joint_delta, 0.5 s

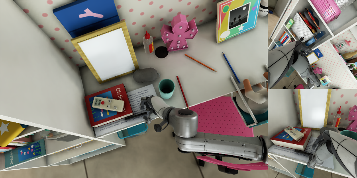R joints 5 39 -23 91 4 -40 97, 643 -420 806, 43 40 -81, 68 -73 0, 15, tips 16 27 123, 18 68 121, 7 47 79, -11 43 70. L joints 58 35 -7 103 -100 73 -91, 587 11 1405, -17 -97 -18, -96 12 27, 104, tips 9 10 133, 25 -112 135, 7 -113 135, -11 -113 131. Torso joints 814. Camera 493 -305 1618, 27 -23 -94, -88 -46 -14

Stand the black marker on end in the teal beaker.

R502476502452483537493502t500501499i499505502m500500501r500500502
